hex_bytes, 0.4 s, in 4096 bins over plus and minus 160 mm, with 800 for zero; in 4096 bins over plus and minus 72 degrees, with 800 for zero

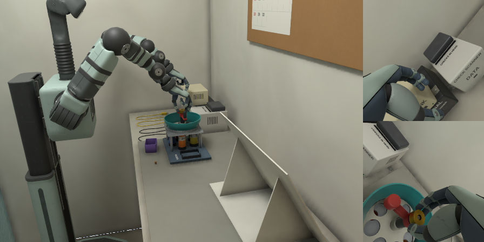R -18 431 1301, 0 100 0, 98 0 18, 22, tips 12 21 104, 20 57 105, 5 56 105, -9 36 47. L -28 424 1589, 1 100 0, -99 1 -17, 45, tips 12 -10 105, 20 -68 105, 6 -68 105, -9 -34 55. Base. Camera 620, -2 35 94, 100 5 0

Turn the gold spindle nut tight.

7F68057EA7FC7F6372A7A8027D08017F582D7FD7FE82680480080080080080080080080080070C800800800800800800800800800800800800800800800
